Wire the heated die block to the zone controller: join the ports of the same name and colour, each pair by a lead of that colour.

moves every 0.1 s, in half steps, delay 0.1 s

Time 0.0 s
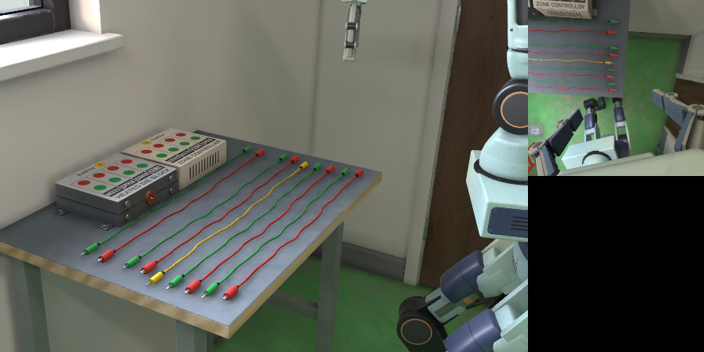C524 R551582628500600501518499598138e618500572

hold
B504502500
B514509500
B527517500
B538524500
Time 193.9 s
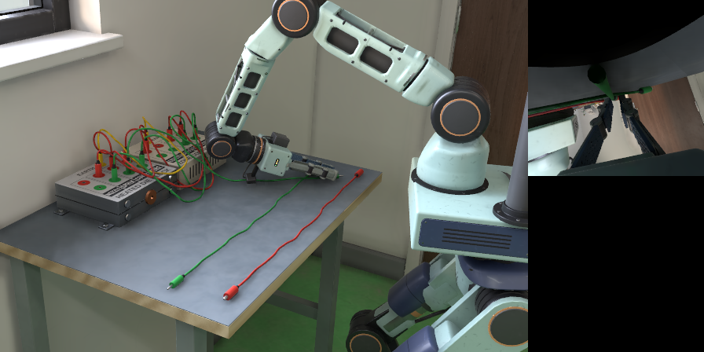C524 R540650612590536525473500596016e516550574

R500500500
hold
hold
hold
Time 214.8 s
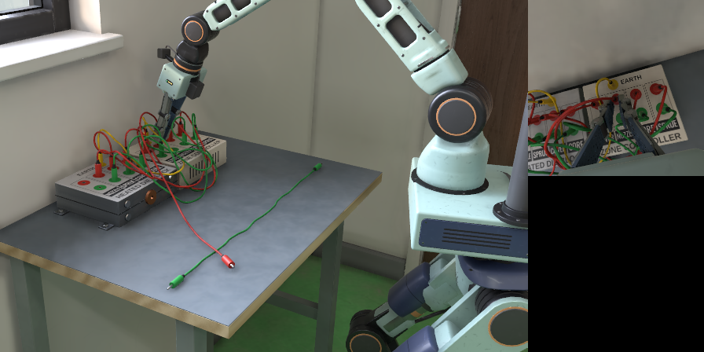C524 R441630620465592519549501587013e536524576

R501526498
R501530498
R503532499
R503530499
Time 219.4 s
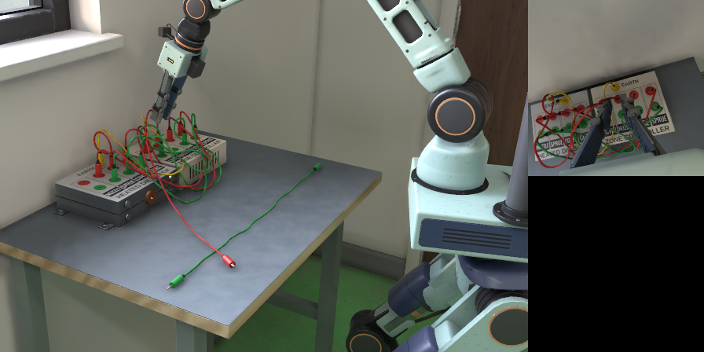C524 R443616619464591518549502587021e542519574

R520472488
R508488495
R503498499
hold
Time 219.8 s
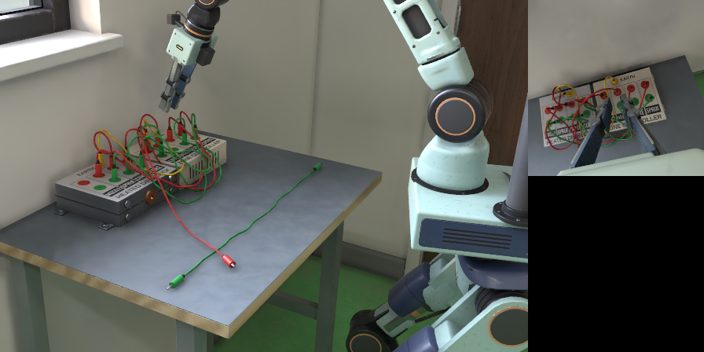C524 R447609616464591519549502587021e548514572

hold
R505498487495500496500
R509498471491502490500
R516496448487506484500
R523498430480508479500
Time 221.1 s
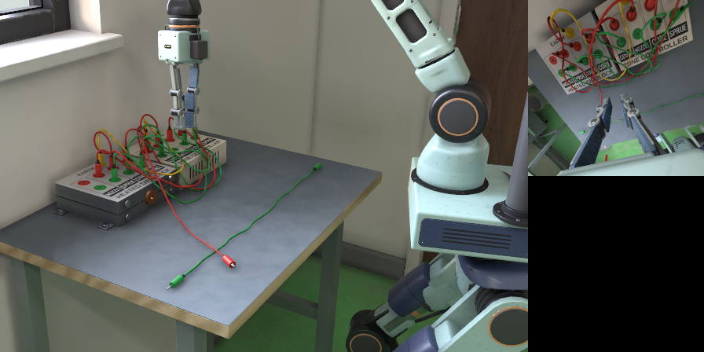C524 R460608579503599484563511577021e541518569

R527500418474508473500
R527502420473508475509
R527506418475508475500
R527512418476510474500
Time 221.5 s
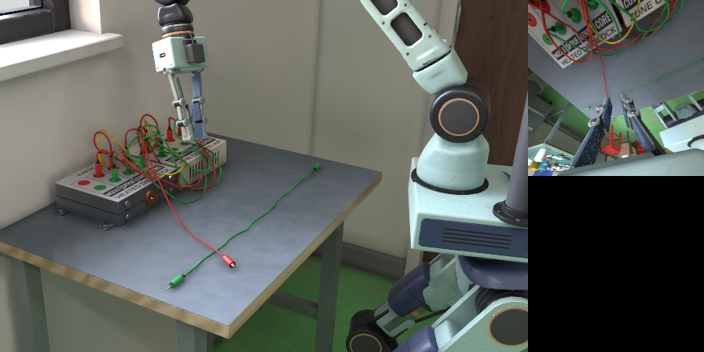C524 R466608560520592465570512571023e536522569

R526522422476510474500
R524534426473508475500
R522544433473508475500
R519552439475510475500
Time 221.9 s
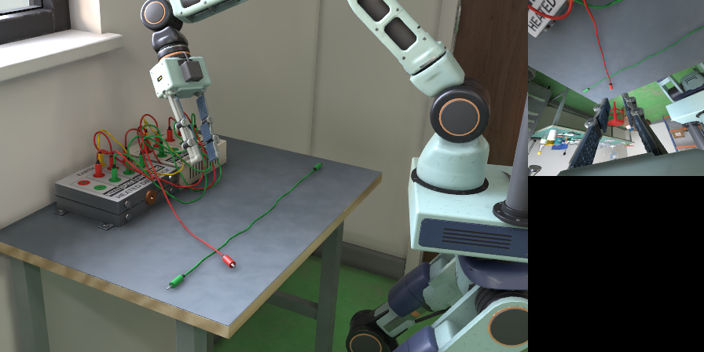C524 R472613543534578448576510564030e530528569

R520564443475510475500
R518572449475508475500
R513574456475508475500
R513572462477510476500
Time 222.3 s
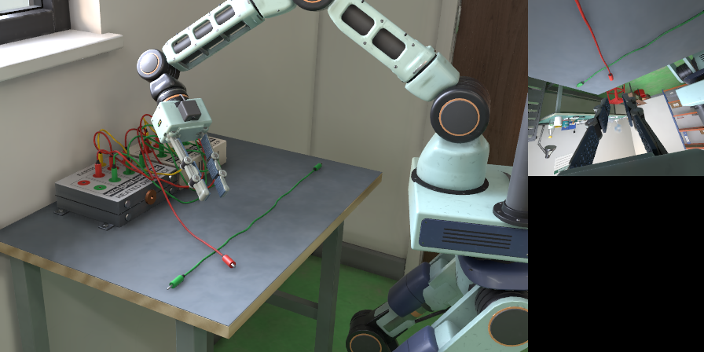C524 R477626530543559432582506557030e521540572

R512562470482508480500
R508548475486506486500
R505532482490504492500
R504520491495502496500
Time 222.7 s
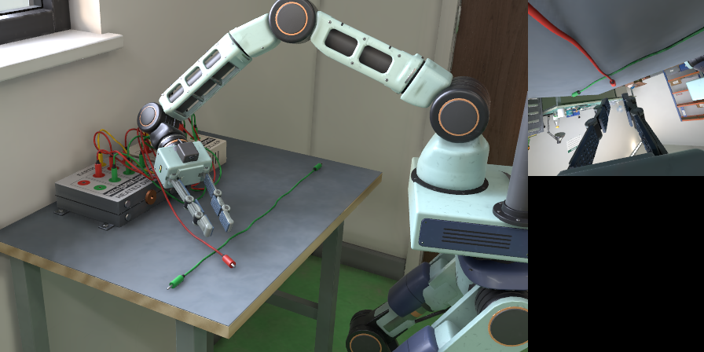C524 R479640523547541422585500552030e514556575

R502510494
R501506496
hold
hold
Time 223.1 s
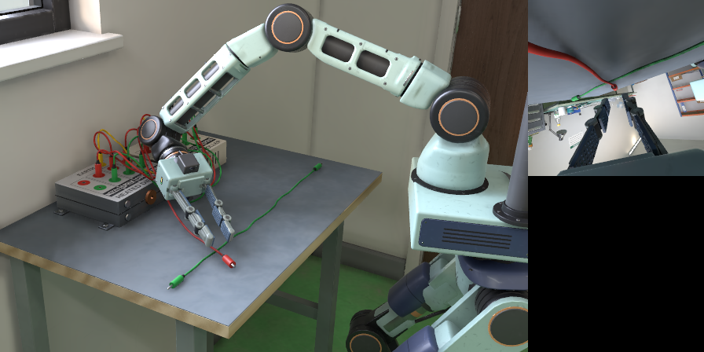C524 R479643521547539421586500551030e512559576

R500500500
hold
R501500498500500500489
R505502493
R510506487
R514514480
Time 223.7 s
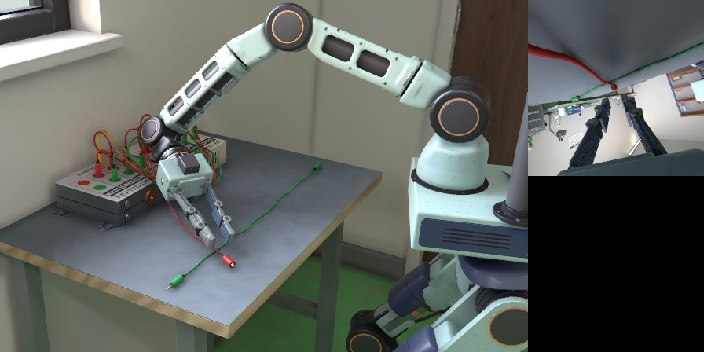C524 R480643520547539421586500551019e513558575

R515520478
R514526482
R509526488
R505520493
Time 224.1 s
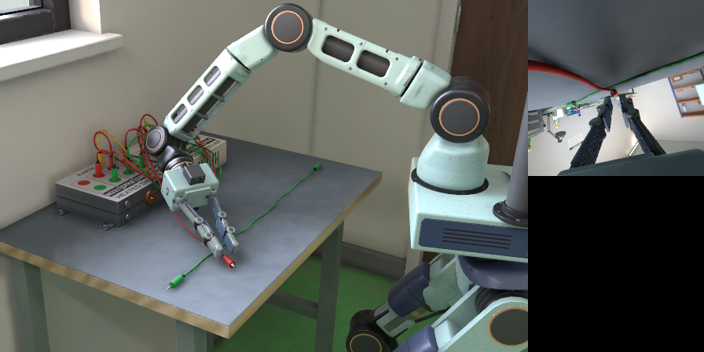C524 R483647516547539421586500551019e512559574

R501512496
R500506500
hold
R500504500502500501491
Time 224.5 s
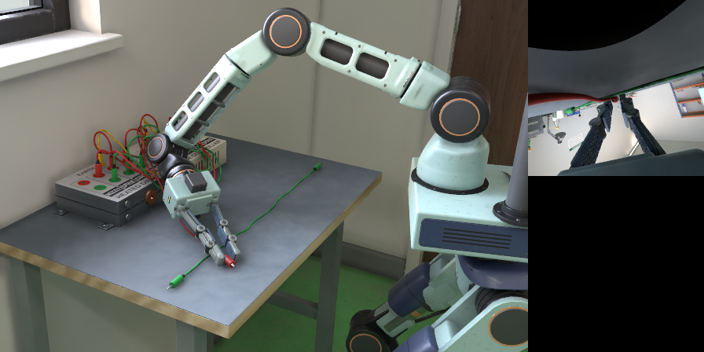C524 R484650515547538421586500551019e511561574

R500504500502500501491
R500504500500500500491
R500504500500500500486
hold
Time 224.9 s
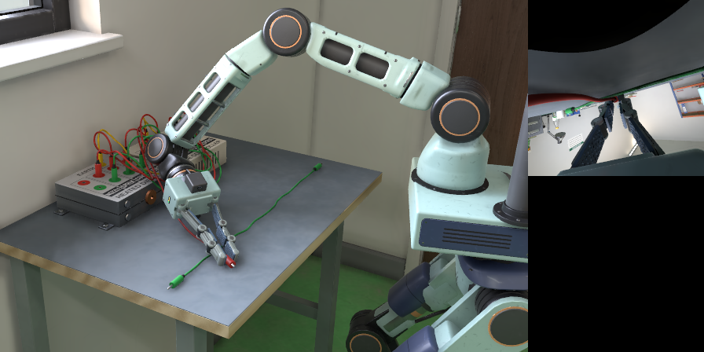C524 R484650515548538421586500552013e511561574

hold
hold
hold
R497488503503500503500
R493472508508498507500
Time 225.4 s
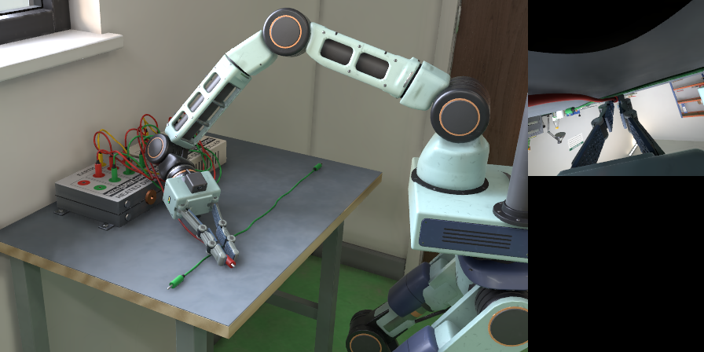C524 R484650515548538421586500552012e511561574

R488446515515494512500
R482428519519492518500
R475422520522492521500
R469420524523490524500
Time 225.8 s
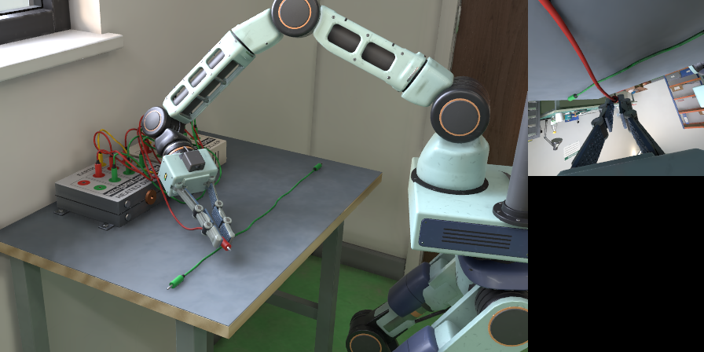C524 R481640518546550427584503554012e516548571

R461426528525490525500
R457430528525490525500
R454436529525490525500
R450442530525490525500
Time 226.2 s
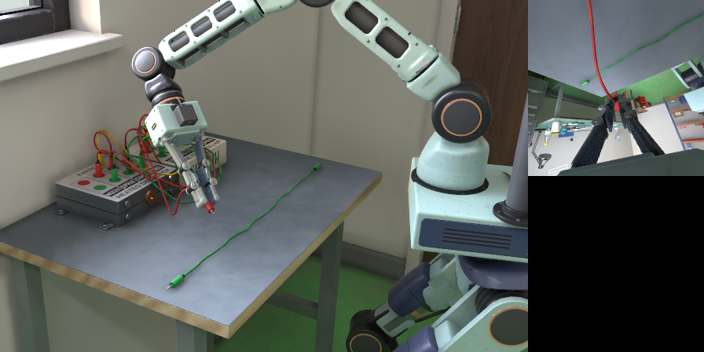C524 R473623524539571441579508561012e524534565

R447448531524490526500
R447450533524490526500
R444456534526492527500
R442462533527492525500
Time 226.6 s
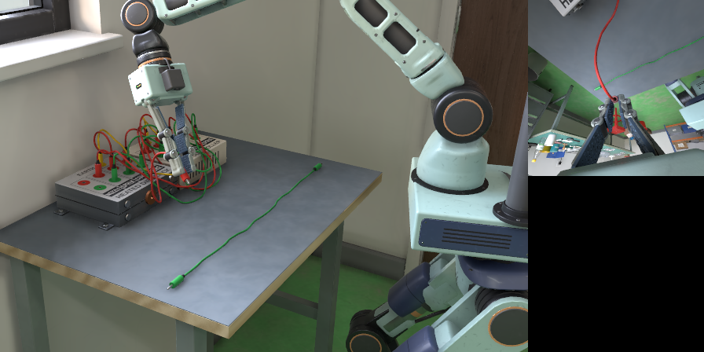C524 R460609532525588460571511569012e528528558

R442472533525490525500
R441480537524490526500
R440486539524492526500
R441492537524492526500
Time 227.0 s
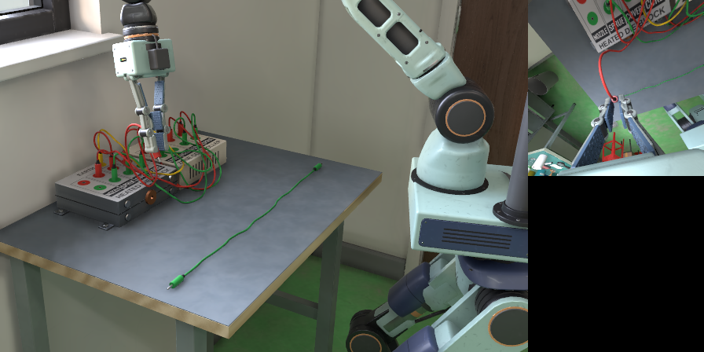C524 R448604539511597477565510575012e528528555

R438496538526490527500
R440498539526490527500
R440500539526492527500
R440502539526492527500
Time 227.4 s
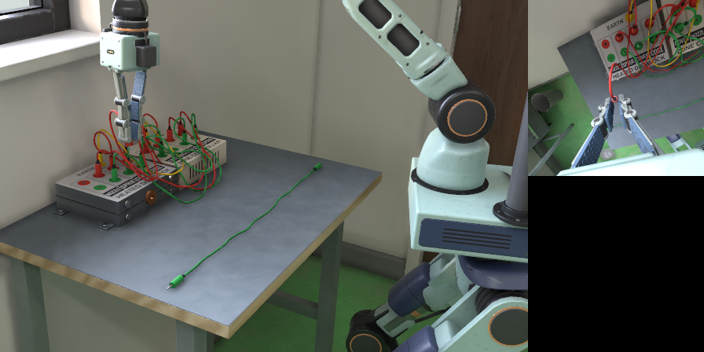C524 R435602547493600496558508581012e527527552

R440506539526492527500
R440512539525492525500
R440526539520492521500
R442544538513494516500
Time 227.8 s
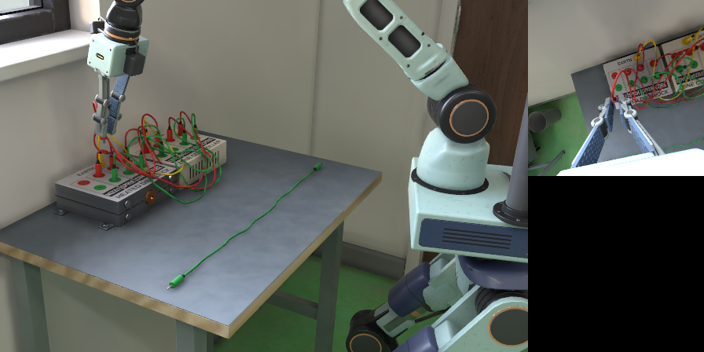C524 R422603556474596513551502586012e527528548

R454566531507498509500
R467578524503500503500
R480574514
R493558508
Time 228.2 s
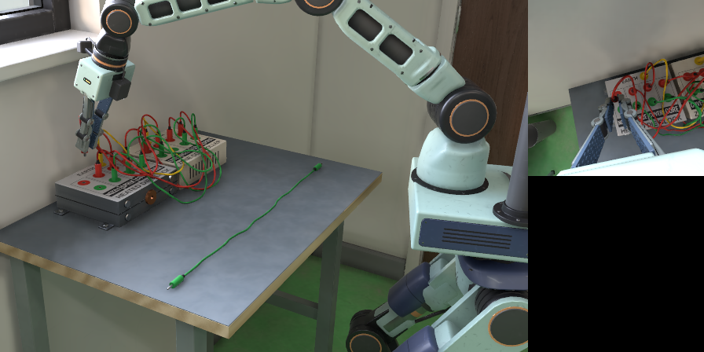C524 R411616562467592519549500587012e521536549

R499538504
R499524502
R500512500
R500506500
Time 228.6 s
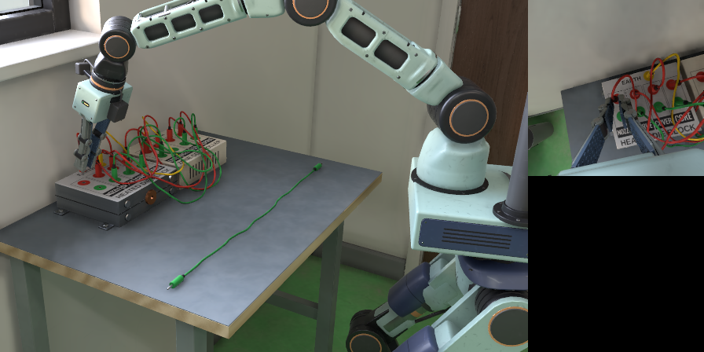C524 R410625563467592519549500587012e518539549

hold
hold
hold
R502510501501500503500e502496505
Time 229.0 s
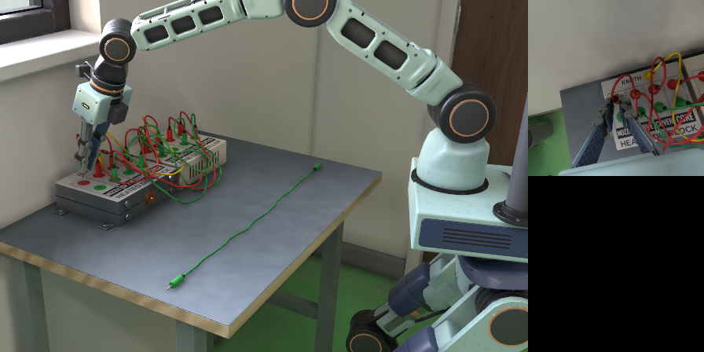C524 R410626563467592519549500587012e518539549

R502518501503500503500
R500518500
R499514497
R500516500
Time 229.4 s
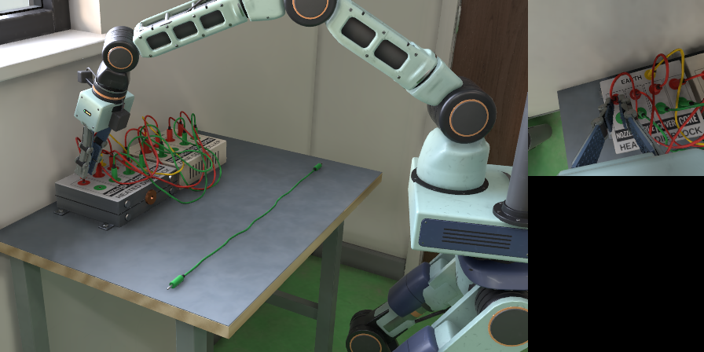C524 R410629563465592520549499587012e518540549

R500518500
R500522500
R502526501
R503530499
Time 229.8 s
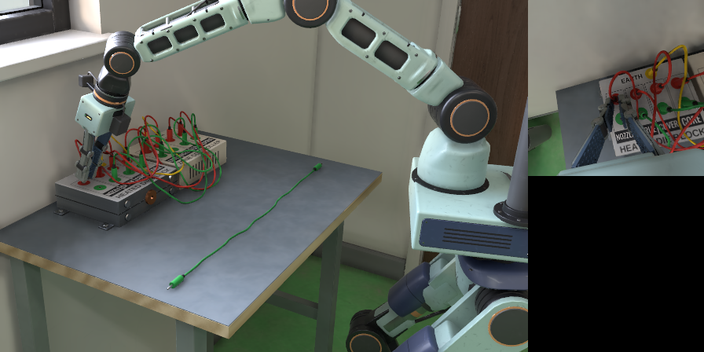C524 R410631563464591520549500587012e518540549

R503530499
R503532499
R503530499
R502516501
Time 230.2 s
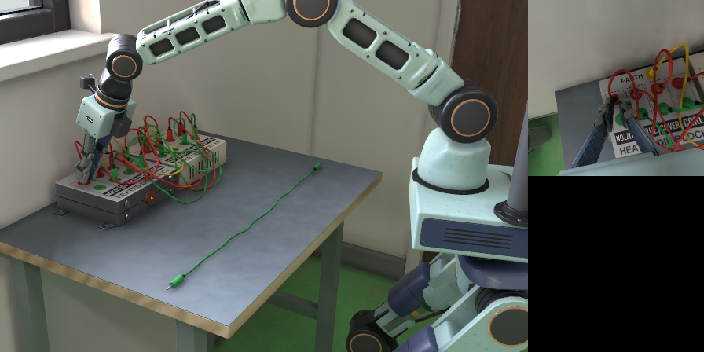C524 R410632563463591521549500587012e518540548

R500504500
R500500500
hold
hold
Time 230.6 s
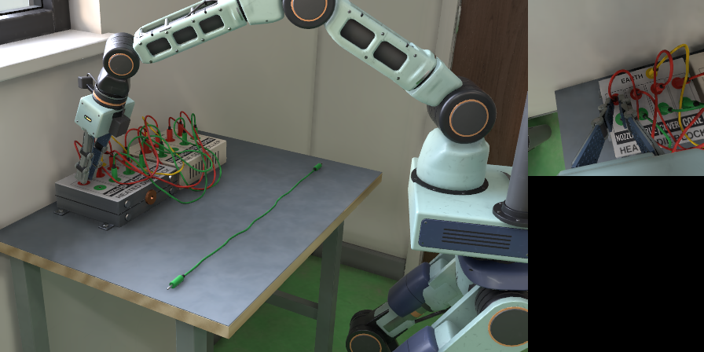C524 R410632564465591520549500587012e518540549

R500502500500500500510
R500502500500500500508
hold
hold
R503492499
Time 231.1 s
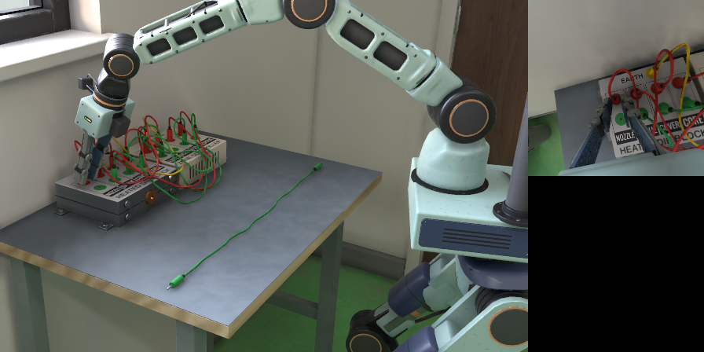C524 R410632563465591520549500587021e518540549

R505480498
R511462494
R517444489
R520430486
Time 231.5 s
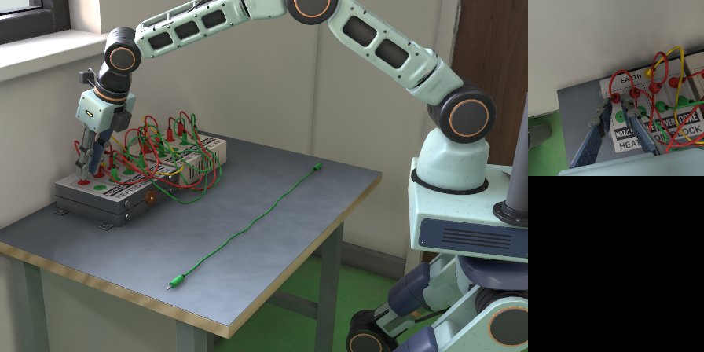C524 R411628563465591520549500587021e519537548

R522426487
R519438490
R514456492
R506476496
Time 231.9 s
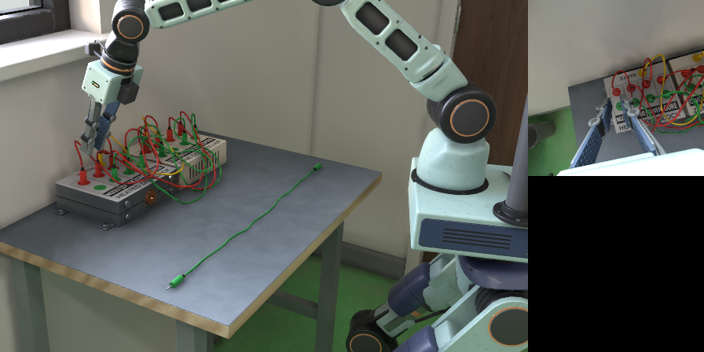C524 R416613560465591520549500587021e526529547

R503490499
hold
hold
R505500493496502499500
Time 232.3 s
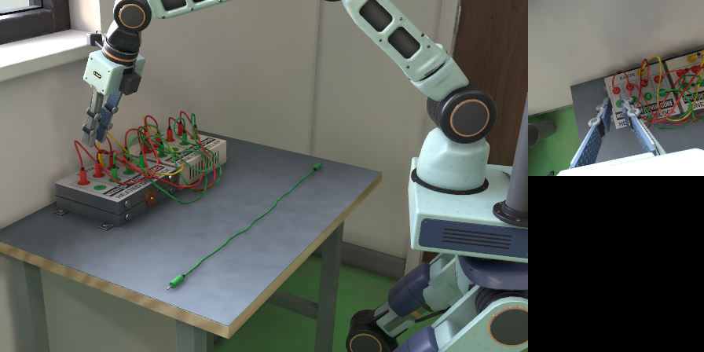C524 R417609560465591520549500587021e527528547

R512500485491506496500
R520498476482512495500
R528498468477516493500
R532496461473518492500
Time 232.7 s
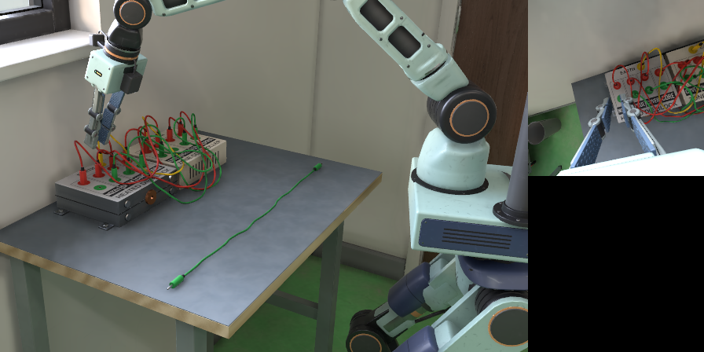C524 R419609557468593515553505585021e528527548

R535498460471520491500
R535498460469520490500
R535498460469520490500
R534496462471520491500
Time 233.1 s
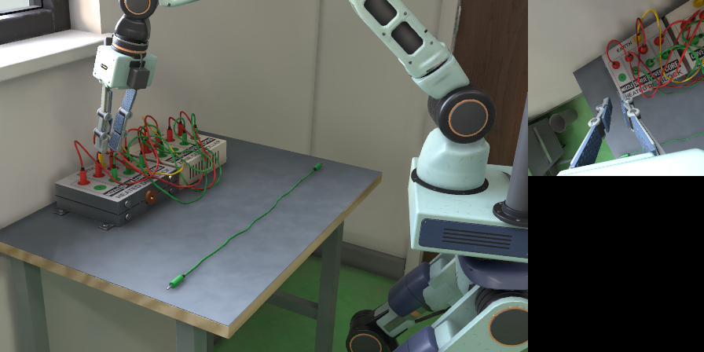C524 R427609548475597499566518573021e530525551

R535498460471520491500
R535498460471520491500
R534500462471520491500
R534502462469520490500
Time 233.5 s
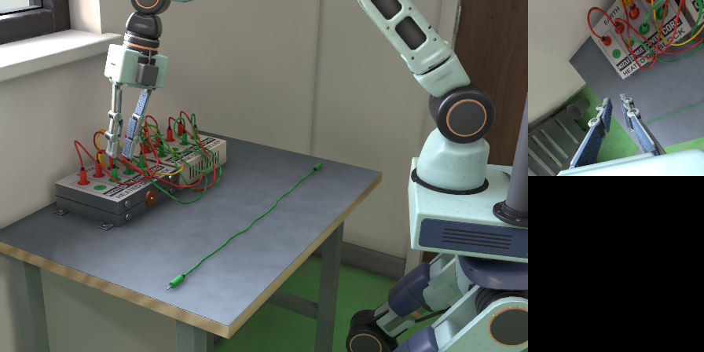C524 R435608538480596479578528555021e535520554

R536504462469520490500
R533506464471520491500
R533508464471520493500
R533514465471520491500
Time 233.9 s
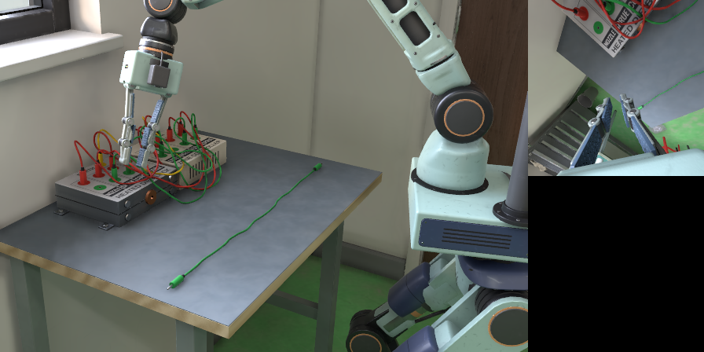C524 R442609531481591464587533538021e538518557

R532518467471520491509
R532524467471520491500
R532526467471520493500
R529528468471518493500
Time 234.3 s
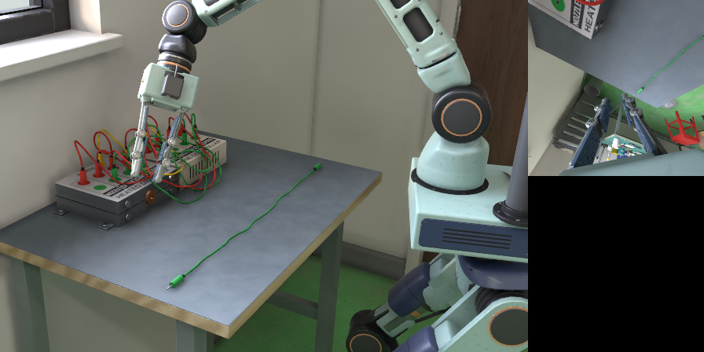C524 R450614523479581445594533513030e542516563

R528530472471518491500
R527534474469520490500
R527538474471520491500
R525542475471520491500
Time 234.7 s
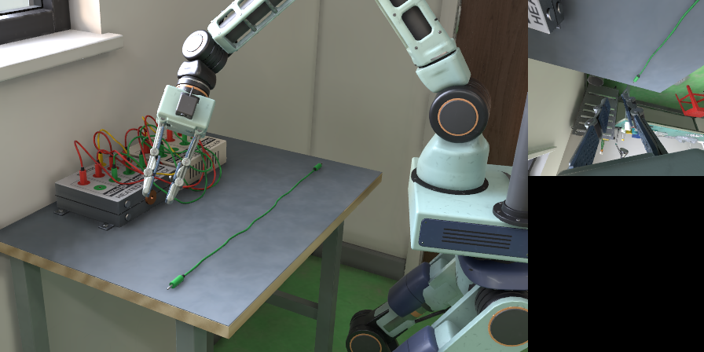C524 R456620517476571433596529495030e542517567

R524542477471520491500
R523542479471520493500e481536559
R524542477471520493500e479546565
R523542479471520491500
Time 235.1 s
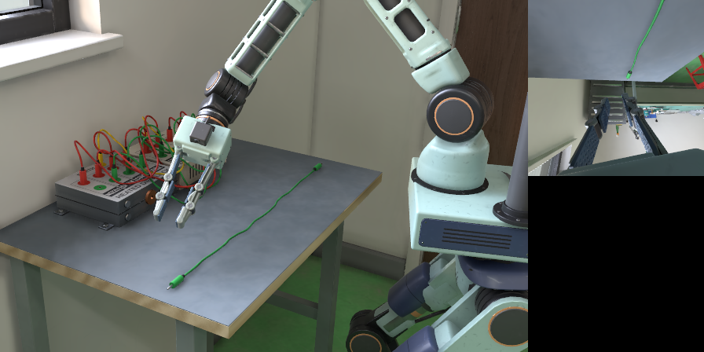C524 R461630512469557424595519475030e538523578

R524542477471520491500
R522540481475518492500
R519534484479516494500
R516526487484512496500
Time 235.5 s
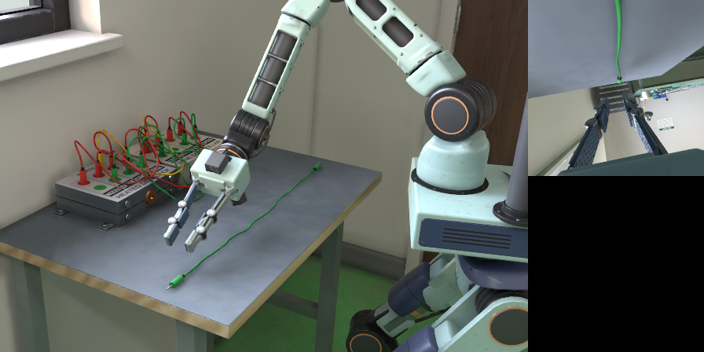C524 R466639507460542419591506459030e533536590

R510518491491506496500
R507512494494502498500
hold
R501502498
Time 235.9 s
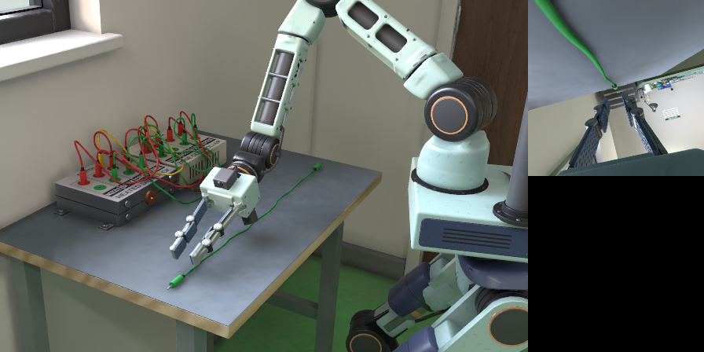C524 R469643505456536418588500453030e530543595

hold
hold
hold
R498502495500500500487
R495506485
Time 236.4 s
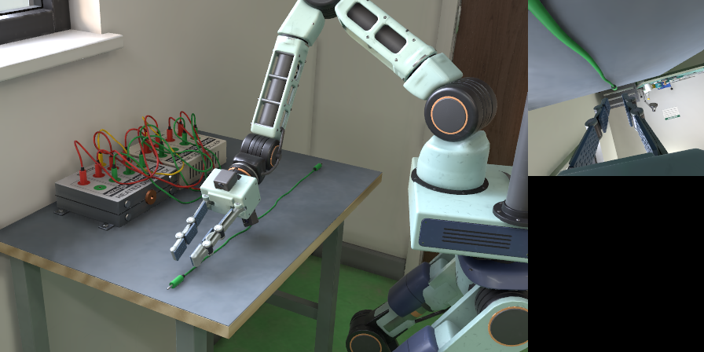C524 R469643504456536418588500453030e530543594

R490514477
R487520472
R490526477
R492526486
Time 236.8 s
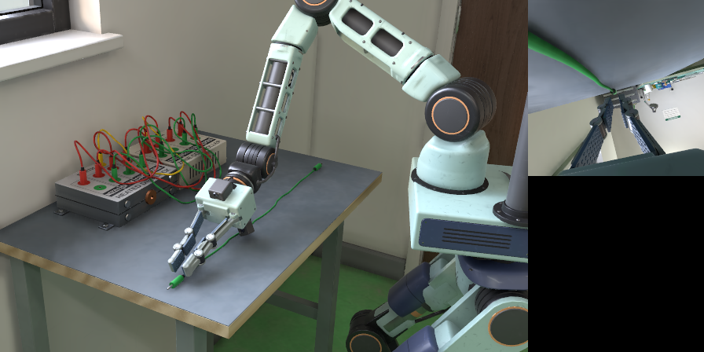C524 R466647499456536417588500453017e526547593

R498520493
R499512497
hold
hold
